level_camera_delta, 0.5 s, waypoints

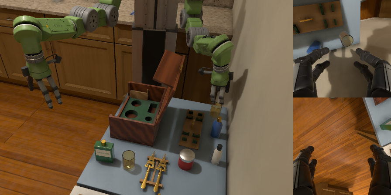R -366 570 748, 0 100 0, 72 0 -70, 126, tips 18 -74 147, 18 74 147, -18 74 147, -18 -74 147. L 347 637 864, 23 97 11, 43 -20 88, 61, tips 18 39 147, 18 -38 147, -18 -38 147, -18 38 147. Base. Camera 1570, 2 61 79, 100 -3 0

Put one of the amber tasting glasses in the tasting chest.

R500501499500499500500 L509549537506502517501t500500500i500500500m500500500r500500500 B500500500
